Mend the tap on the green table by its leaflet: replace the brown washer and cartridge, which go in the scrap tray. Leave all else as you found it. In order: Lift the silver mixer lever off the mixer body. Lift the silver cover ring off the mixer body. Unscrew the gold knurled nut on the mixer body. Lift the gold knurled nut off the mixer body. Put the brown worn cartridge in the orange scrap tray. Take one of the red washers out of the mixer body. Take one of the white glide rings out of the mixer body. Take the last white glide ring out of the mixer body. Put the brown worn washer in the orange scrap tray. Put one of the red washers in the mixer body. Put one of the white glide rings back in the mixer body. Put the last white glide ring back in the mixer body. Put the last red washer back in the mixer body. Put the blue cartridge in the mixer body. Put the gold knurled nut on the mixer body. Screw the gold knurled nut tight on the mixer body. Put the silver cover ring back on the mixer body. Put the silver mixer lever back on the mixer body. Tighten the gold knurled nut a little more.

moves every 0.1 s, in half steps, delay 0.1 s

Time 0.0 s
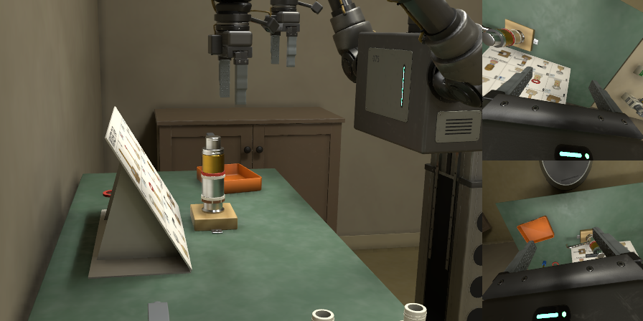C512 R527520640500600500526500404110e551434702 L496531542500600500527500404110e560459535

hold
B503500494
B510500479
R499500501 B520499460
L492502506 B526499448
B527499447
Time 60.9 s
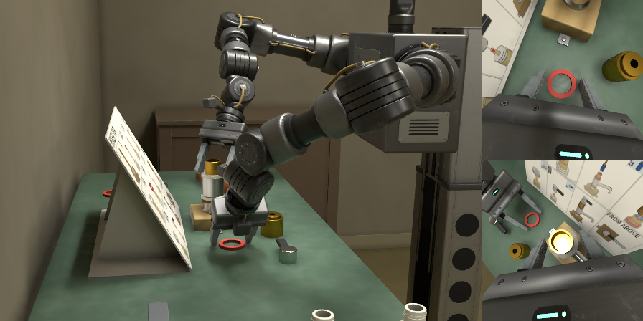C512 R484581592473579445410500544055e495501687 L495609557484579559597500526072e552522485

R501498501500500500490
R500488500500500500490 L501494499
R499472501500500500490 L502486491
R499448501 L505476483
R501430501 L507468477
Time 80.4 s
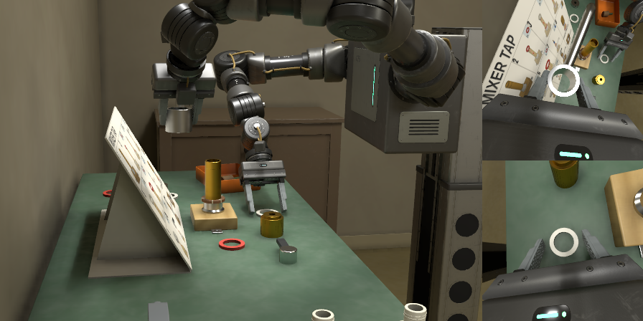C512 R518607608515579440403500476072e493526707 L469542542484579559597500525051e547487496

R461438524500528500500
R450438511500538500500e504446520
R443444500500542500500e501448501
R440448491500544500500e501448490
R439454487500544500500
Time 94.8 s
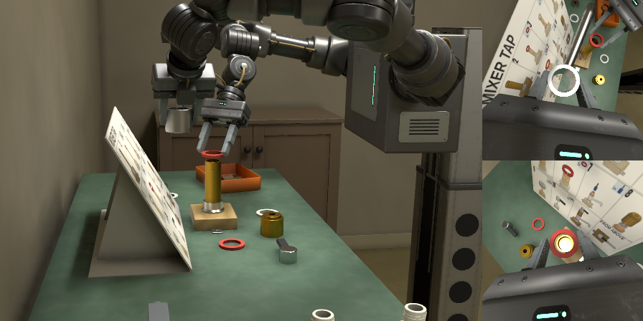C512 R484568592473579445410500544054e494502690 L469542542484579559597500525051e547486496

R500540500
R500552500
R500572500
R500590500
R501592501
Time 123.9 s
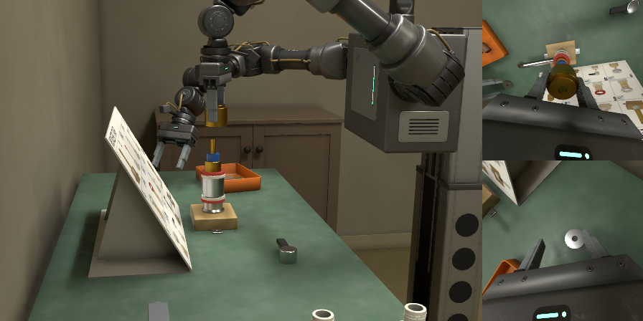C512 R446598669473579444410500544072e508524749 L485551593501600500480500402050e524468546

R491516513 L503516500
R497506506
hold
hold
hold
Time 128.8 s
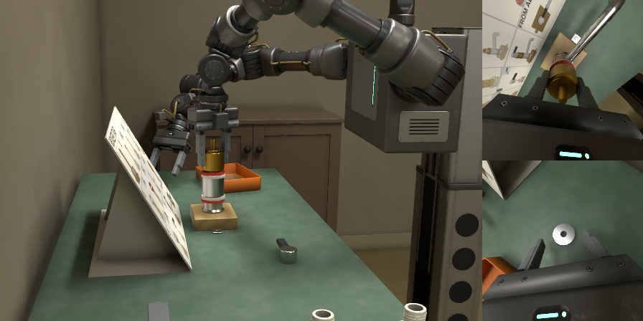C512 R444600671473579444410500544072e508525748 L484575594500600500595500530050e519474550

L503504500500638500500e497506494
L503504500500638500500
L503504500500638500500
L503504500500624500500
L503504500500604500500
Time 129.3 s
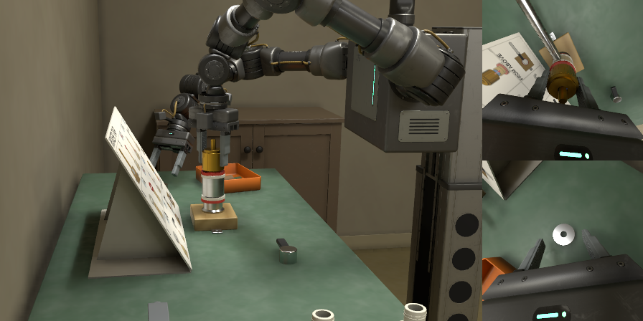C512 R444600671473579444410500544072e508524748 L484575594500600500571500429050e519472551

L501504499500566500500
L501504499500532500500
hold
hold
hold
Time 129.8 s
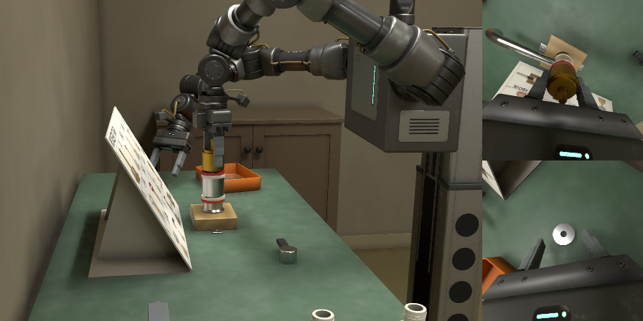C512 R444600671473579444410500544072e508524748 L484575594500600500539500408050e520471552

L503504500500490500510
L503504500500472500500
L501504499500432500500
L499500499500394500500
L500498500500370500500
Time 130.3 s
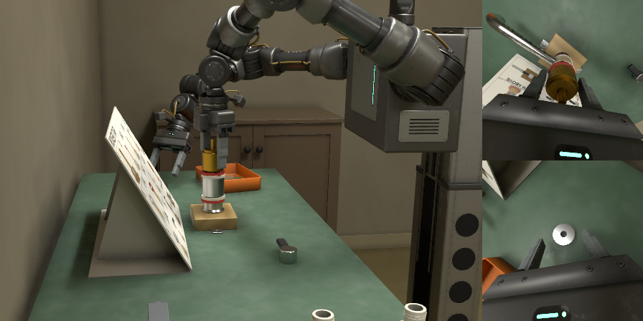C512 R444600671473579444410500544072e508524748 L485575593500600500570500428060e519473550

L500500500500364500500
L500500500500362500500
L500500500500364500500
L501498501500364500500
L501500501500364500500e494520489
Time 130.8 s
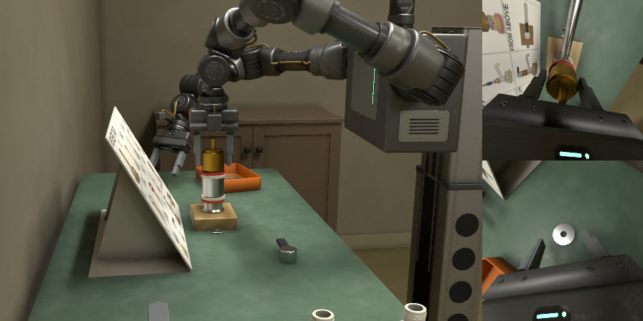C512 R444600671473579444410500544072e508524748 L485575594500600500592500540060e516480546

L500500500500362500500
L501500499500362500500
L501498499500362500500
L501500499500364500500
L500500500500364500500e496512496
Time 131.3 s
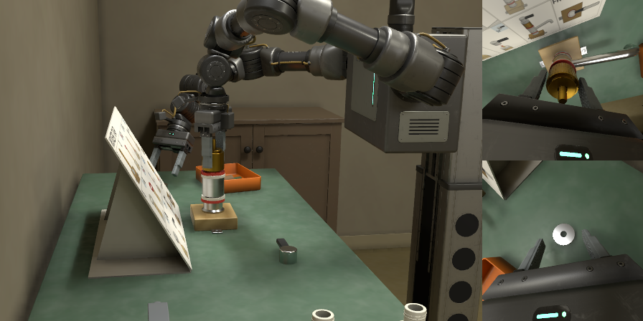C512 R444600671473579444410500544072e508525748 L485575593500600500505500600060e515485543

L500500500500362500500e500498503
L500500500500362500500
L501500501500364500500e501496501
L500500500500364500500
L499500499500362500500e500498503
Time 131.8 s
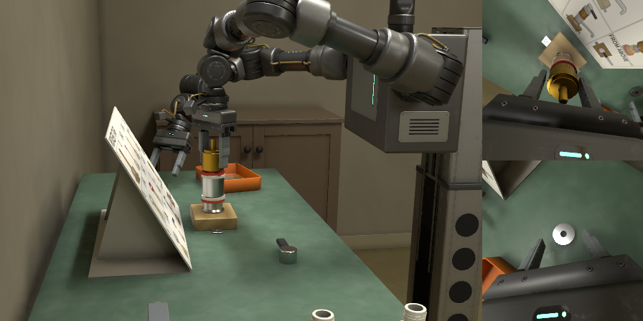C512 R444600671473579444410500544072e508524748 L485575593500600500419500559060e515486543

L500500500500362500500e501496501
L501500499500362500500
L501498501500362500500e501496501
L503500500501364499500e500500500
L500500500500362500500
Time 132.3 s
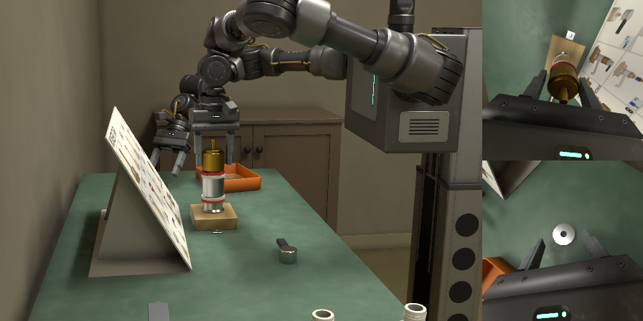C512 R444600671473579444410500544072e508525748 L485575594500600500411500454060e515485544

L500500500500366500500e500498500
L500500500500376500500
L499498499500396500500e501498499
L501500501500436500500
L500500500500470500500
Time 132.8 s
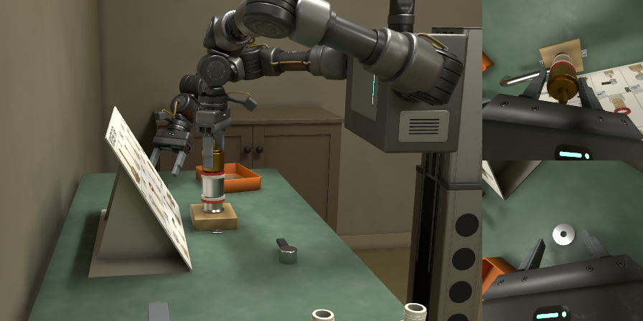C512 R444601671473579444410500544072e508525748 L485575594500600500480500402060e514486543

hold
L501500499
hold
L500500497500508500479
L499500499500518500500
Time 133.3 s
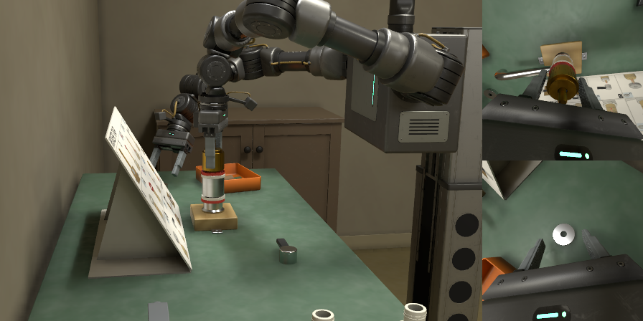C512 R444600671473579444410500544072e508525748 L485575593500600500482500402060e514486543

L499500499500546500500
L499500501500586500500
L500500500500620500500e507476510
L500500500500636500500
L500500500500638500500
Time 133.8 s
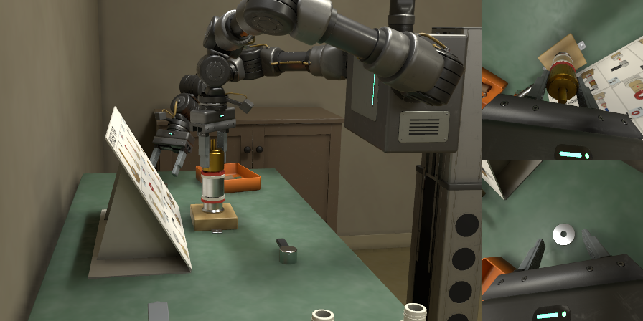C512 R444600671473579444410500544072e508525748 L484575593500600500423500436051e515483545

L500500500500636500500e509476511
L500500500500638500500
L500500500500636500500
L500500500500636500500e509474514
L500500500500636500500
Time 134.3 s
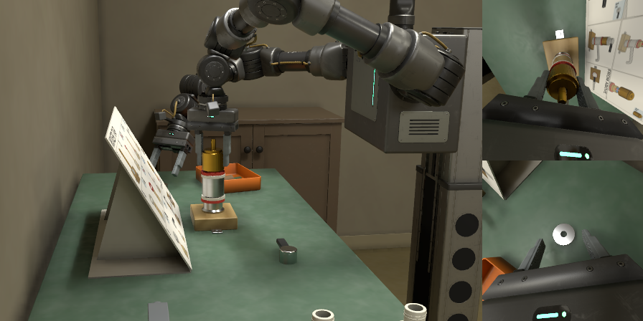C512 R444600671473579444410500544072e508525748 L484575593500600500413500549051e517478548

L500500500500638500500
L501500499500636500500e505490507
L501500499500636500500
L501500499500636500500e501498499
L501500499500638500500
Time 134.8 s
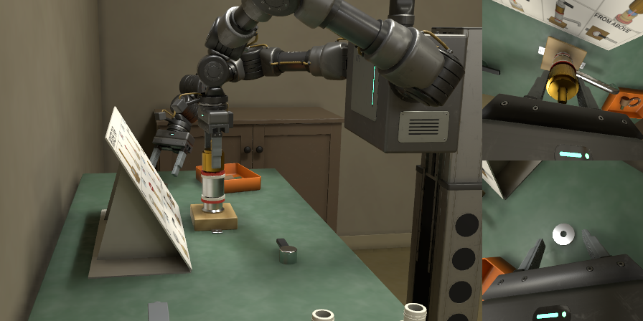C512 R444601671473579444410500544072e508525748 L484575593500600500493500600051e518474550

L501500499500638500500e498504496
L501500499500638500500
L501500499500636500500e500502497
L501500499500636500500e500500497
L501500499500636500500e498504496
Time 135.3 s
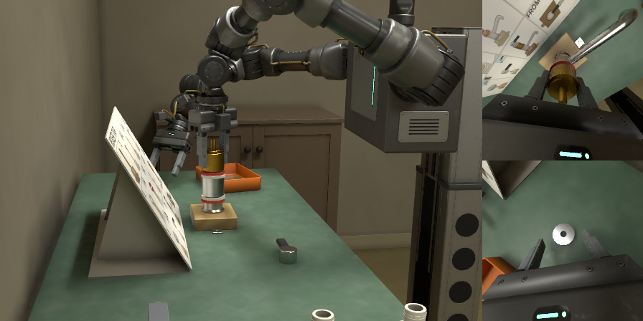C512 R444601671473579444410500544072e508525748 L484576594500600500586500551051e518475550

L501500499500636500500e500502497
L501500499500638500500
L501500499500638500500e500500497
L501500499500636500500
L501500499500630500500
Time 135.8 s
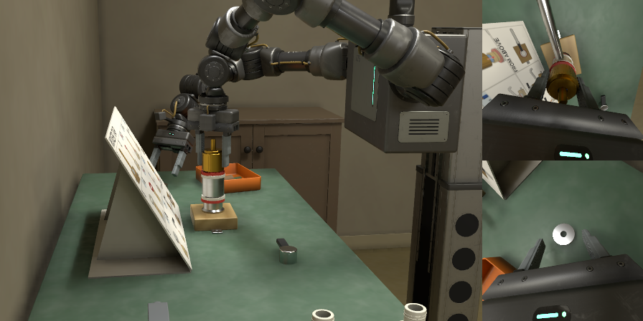C512 R444600671473579444410500544072e508524748 L484576594500600500578500438051e518474550

L501500499500614500500
L501500499500584500500
L501498499500546500500
hold
hold
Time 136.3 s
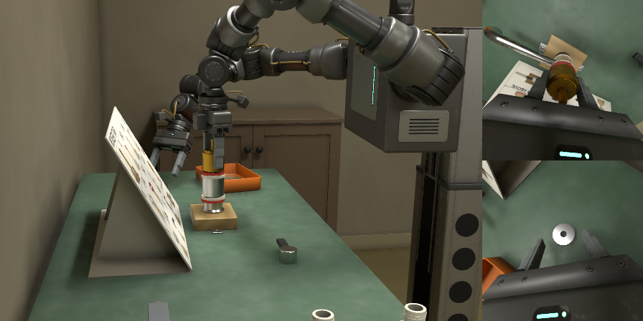C512 R444601671473579444410500544072e508524748 L484576594500600500540500408051e519472552

hold
L501498499500488500510
L500498500500470500500
L500498500500432500500
L499500499500394500500
L499500499500370500500
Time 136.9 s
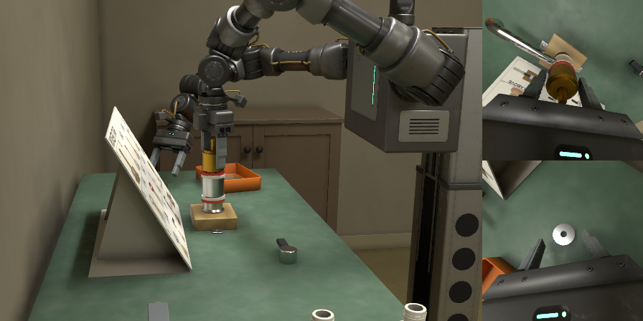C512 R444600671473579444410500544072e508524748 L485575594500600500563500422061e519474550

L500500500500364500500
L501500501500362500500e492522485
L501500501500362500500
L500500500500364500500
L500500500500364500500
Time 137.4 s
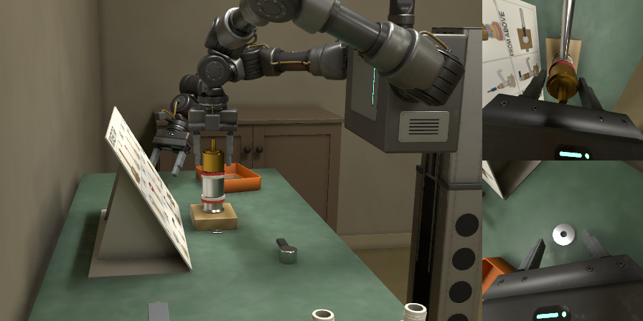C512 R444600671473579444410500544072e508525748 L485575593500600500598500521061e516480547

L499500499500364500500e494520486
L500500500500362500500
L500498500500362500500
L503500500500364500500
L501500499500364500500e497512494
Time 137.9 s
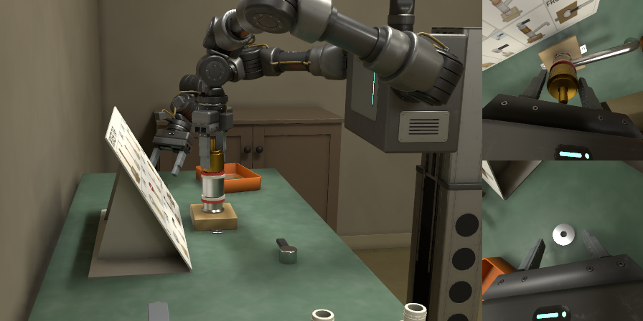C512 R444600671473579444410500544072e508524748 L484575593500600500526500597061e515485544

L501500499500364500500e500500500
L500498500500362500500
L501498501500362500500e500496503
L500500500500362500500e500498503
L499500499500362500500e502496504
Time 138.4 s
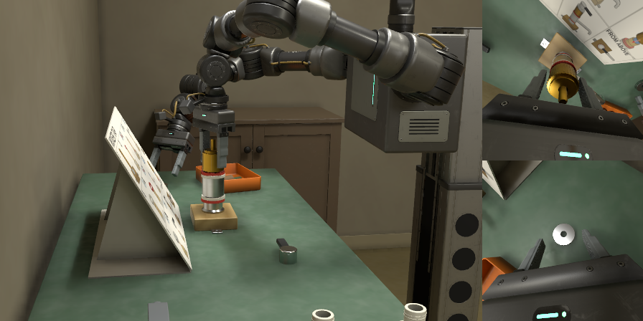C512 R444600671473579444410500544072e508524748 L484575593500600500426500567061e515485543

L500500500500364500500e500500503
L500500500500364500500
L501498501500362500500e500496503
L503500500501362499500e500498500
L501498499500362500500
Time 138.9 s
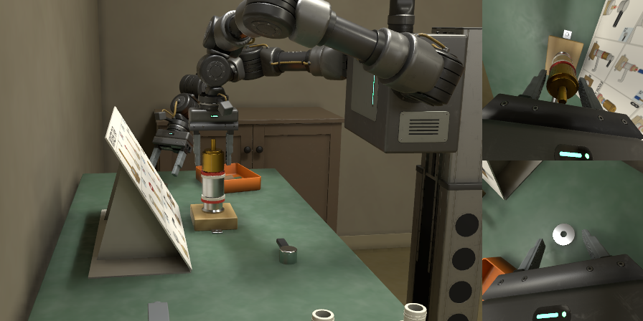C512 R444600671473579444410500544072e508524748 L484575593500600500411500454061e515485544

L500500500500366500500e501498499
L500500500500378500500
L500500500500398500500e500500500
L501500501501436499500
L500500500500472500500
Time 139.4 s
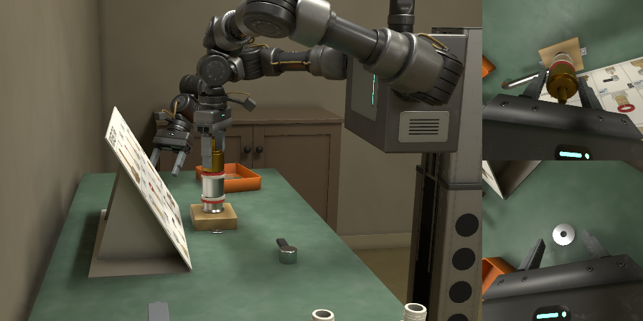C512 R444600671473579444410500544072e508524748 L484575594500600500480500402061e514486543

hold
hold
hold
L501498499500512500478
L501500499500528500500
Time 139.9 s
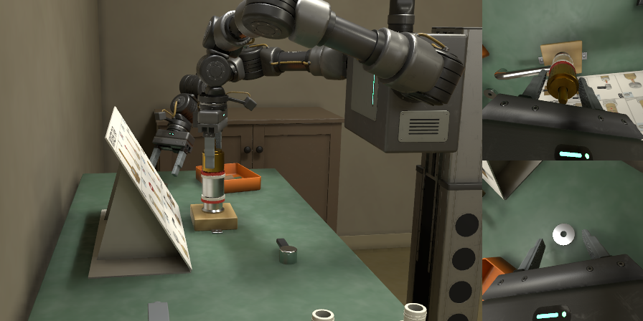C512 R444600671473579444410500544072e508524748 L484575594500600500481500402061e514486543

L500500497500568500500
L500500500500604500500e506482508
L500500500500628500500
L500500500500636500500e509472514
L500500500500636500500
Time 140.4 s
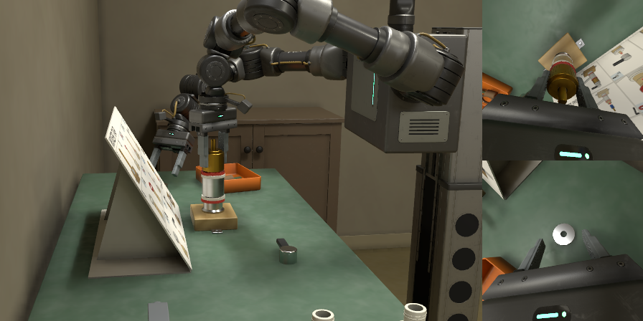C512 R444600671473579444410500544072e508525748 L484575593500600500417500444049e515483545

L500500500500638500500
L500500500500636500500e509476514
L500500500500638500500
L500500500500638500500
L500500500500638500500e509474517
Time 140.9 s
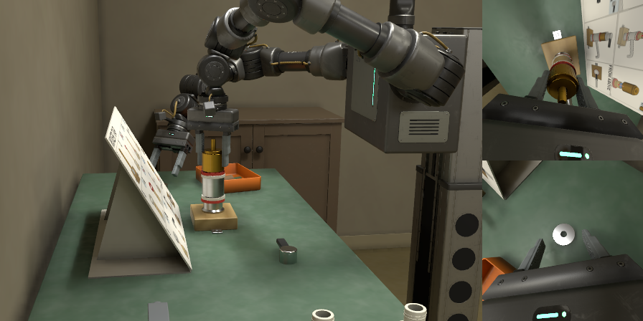C512 R444600671473579444410500544072e508525748 L484575593500600500413500549049e517477548

L501500501500638500500
L503500500500636500500e505490507
L503500500500636500500
L503500500500638500500e500504494
L501500499500638500500
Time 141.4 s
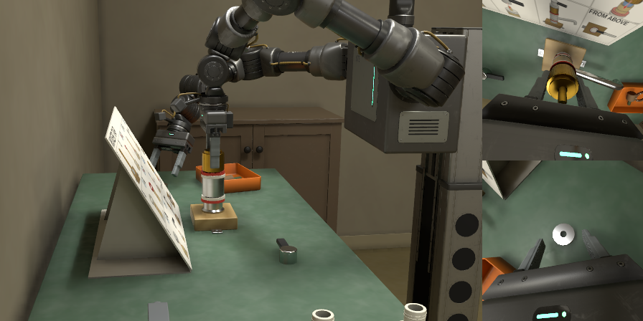C512 R444601671473579444410500544072e508525748 L484575594500600500504500600049e519474550

L501500499500638500500e497504494
L501500499500636500500
L501500499500636500500e498506493
L501500499500636500500
L501500499500636500500e500504494
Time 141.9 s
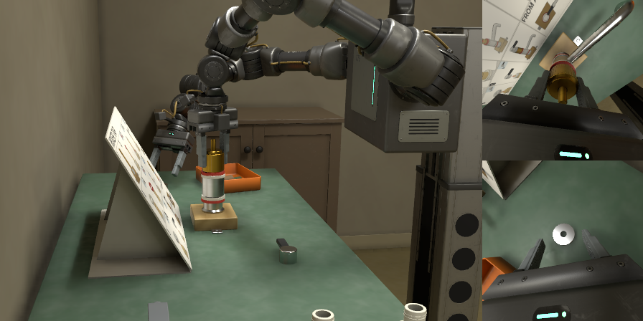C512 R444601671473579444410500544072e508525748 L484576594500600500591500542049e518475550

L501500499500636500500
L501500499500636500500e498504496
L500500497500638500500
L500500497500636500500
L500500497500622500500
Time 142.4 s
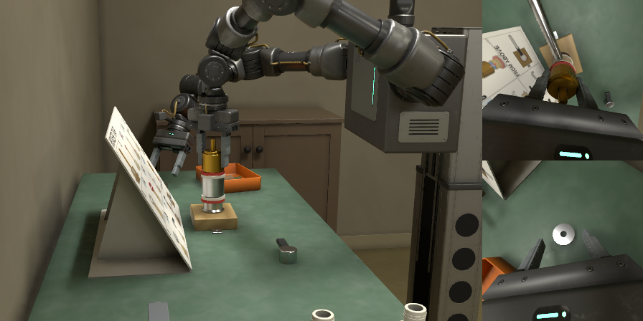C512 R444600671473579444410500544072e508525748 L484576594500600500572500430049e519474551

L500500497500602500500
L500500497500564500500
L500500497500530500500
hold
hold
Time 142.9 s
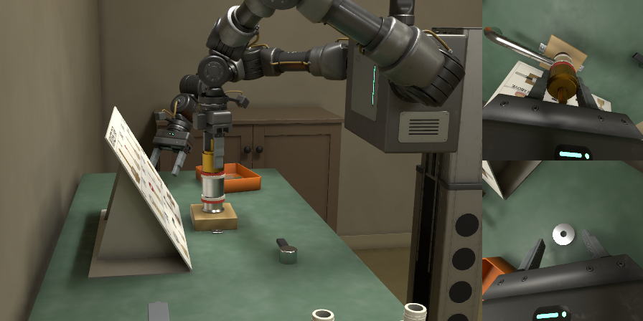C512 R444600671473579444410500544072e508525748 L485576594500600500541500409049e520472552

hold
L499498499500488500511
L499498499500470500500
L499498499500430500500
L500498500500394500500
L500500500500370500500
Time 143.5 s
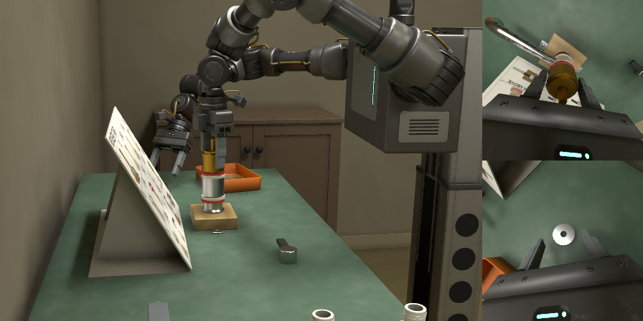C512 R444600671473579444410500544072e508525748 L484575593500600500564500423060e519474551

L500500500500364500500
L500500500500364500500
L503500500500364500500
L501500499500364500500
L500500500500362500500e492522488
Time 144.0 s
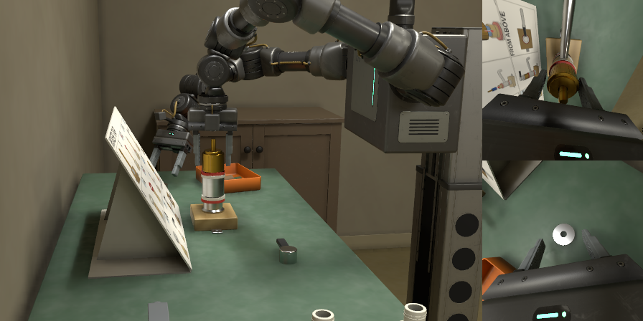C512 R444600671473579444410500544072e508525748 L485575593500600500598500521060e516480546

L500500500500364500500
L500500500500364500500
L500500500500364500500
L500500500500362500500e494520492
L500500500500362500500e497508497
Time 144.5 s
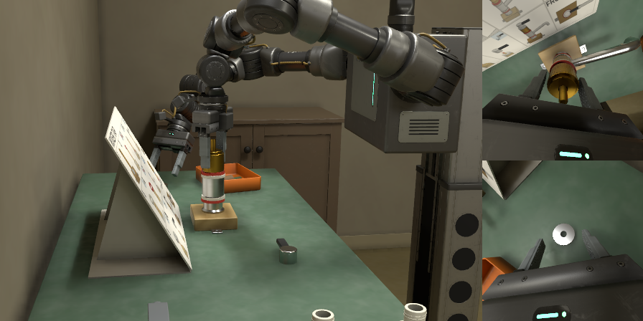C512 R444600671473579444410500544072e508525748 L484575593500600500525500597060e515486543

L501500501500364500500e500498500
L501498501500364500500
L501498501500364500500e500498503
L501500499500364500500e500500500
L500500497500364500500e500498503
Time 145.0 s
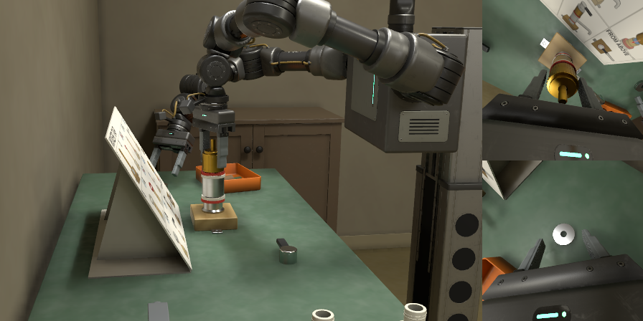C512 R444601671473579444410500544072e508525748 L484575594500600500426500567060e515485543

L501500499500362500500e500498503
L500498500500362500500
L500498500500362500500e501496501
L500500500501364499500e500500500
L500500500500362500500e500500500
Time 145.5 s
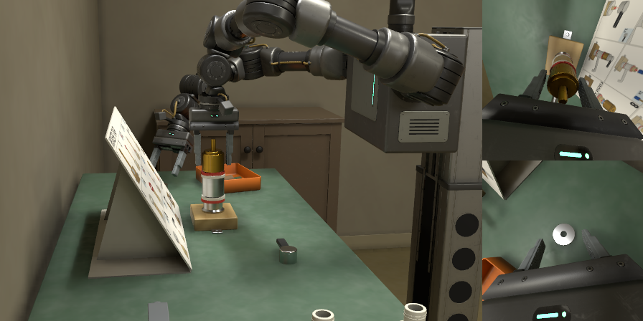C512 R444600671473579444410500544072e508525748 L484575593500600500407500464060e515485544

L501500501500366500500e500498503
L500500500500378500500
L500500500500398500500e500502497
L500500500501436499500
hold
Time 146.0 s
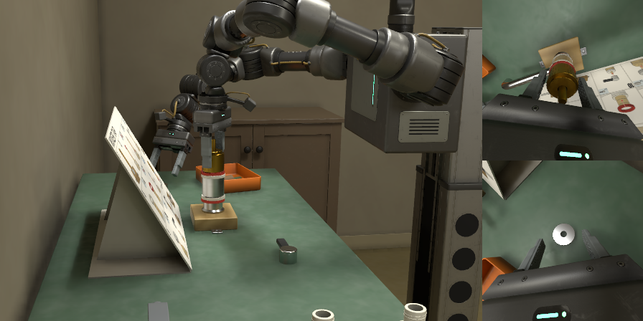C512 R444600671473579444410500544072e508525748 L484575594500600500476500403060e514486544

L501498499500494500500
hold
hold
L500500500
L500500500500506500479
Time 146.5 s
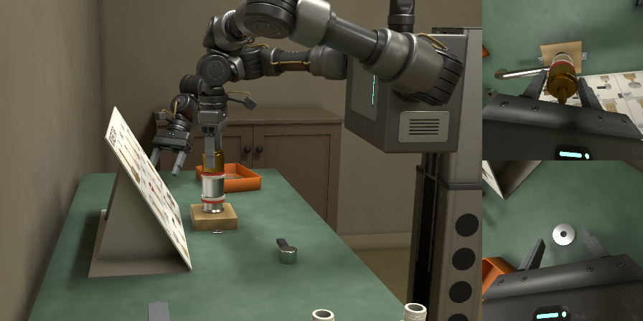C512 R444600671473579444410500544072e508525748 L484575593500600500483500401060e514486543

L500500500500516500500
L500500500500546500500
L500500500500586500500
L500500500500620500500e507478510
L500500500500634500500
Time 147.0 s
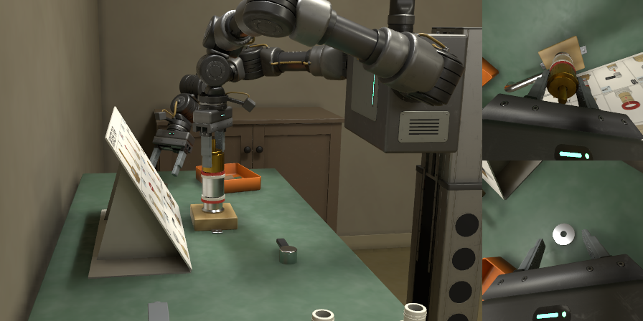C512 R444600671473579444410500544072e508525748 L484575593500600500440500420050e515485544

L500500500500638500500
L500500500500636500500e509474511
L500500500500636500500
L500500500500636500500
L500500500500638500500e509474514
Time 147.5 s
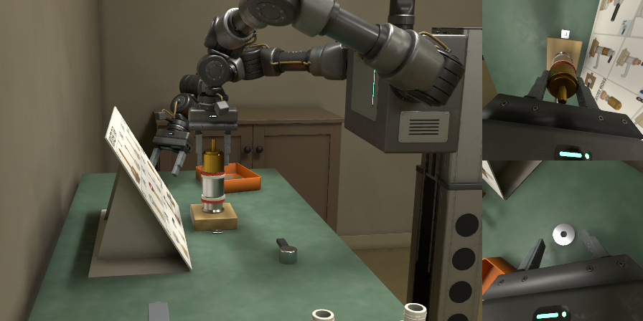C512 R444600671473579444410500544072e508525748 L484575593500600500401500517050e517479547

L500500500500638500500
L500500500500638500500
L500500500500636500500
L500500500500636500500e506490505
L500500500501638501500e501500496
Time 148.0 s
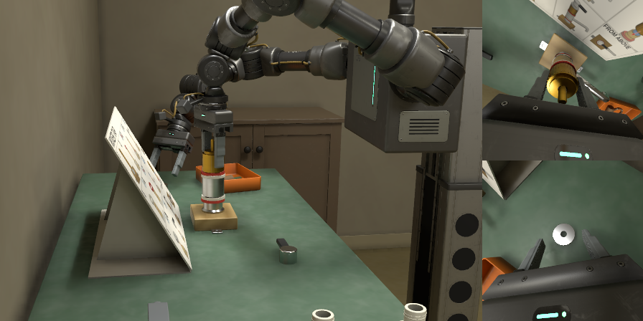C512 R444600671473579444410500544072e508525748 L484575593500600500471500596050e518474550

L501500499501638501500
L501500499501636501500e500500497
L501500499501636501500e500502497
L501500499500636500500e498504496
L501500499500638500500e498504496
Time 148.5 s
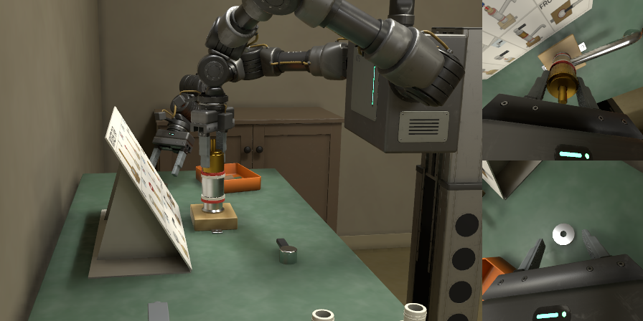C512 R444601671473579444410500544072e508525748 L484575594500600500572500569050e518474550

L501500499500636500500
L501500499500636500500e500502497
L501500499500636500500
L501500499500636500500e498504496
L501500499500638500500
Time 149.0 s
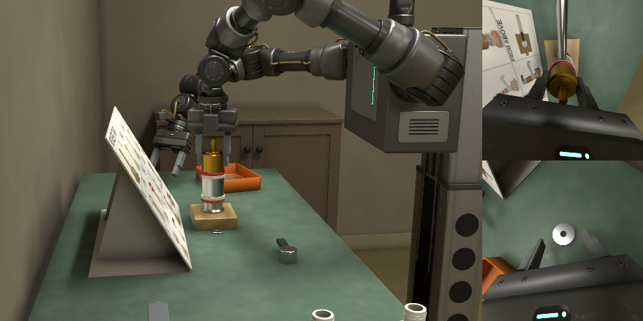C512 R444600671473579444410500544072e508525748 L484575594500600500590500457050e519474550

L501500499500630500500
L501500499500614500500
L501500499500584500500
L500500500500546500500
hold
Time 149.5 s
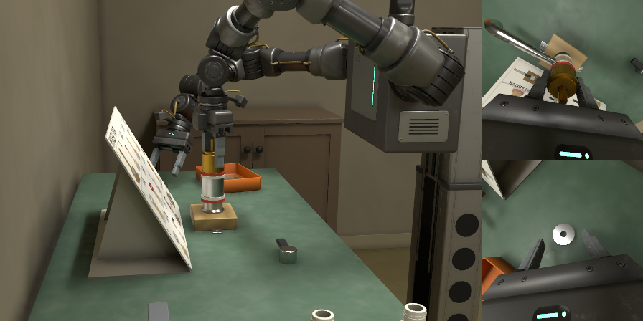C512 R444600671473579444410500544072e508525748 L484575594500600500542500409050e519472552

hold
hold
L501500499500490500510
L501500499500472500500
L501500499500434500500
L500500500500398500500
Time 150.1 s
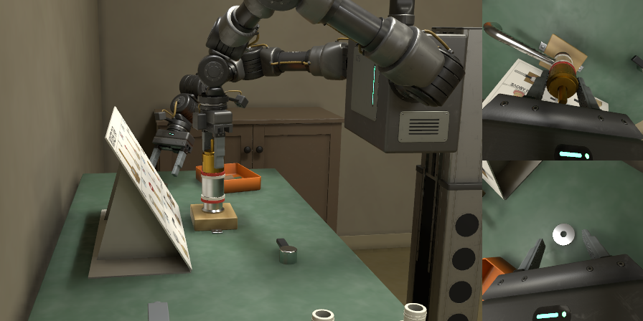C512 R444601671473579444410500544072e508525748 L485576593500600500551500414060e519473551

L500500500500374500500
L500500500500368500500
L500500500500368500500e492520485
L500500500500366500500
L500498500500366500500
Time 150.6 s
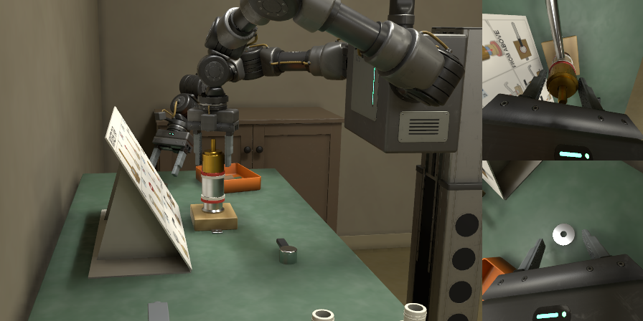C512 R444600671473579444410500544072e508524748 L484575593500600500600500497060e517478547

L500500500500366500500
L500500500500366500500
L500500500500368500500e494520489
L500498500500368500500
L500498500500368500500
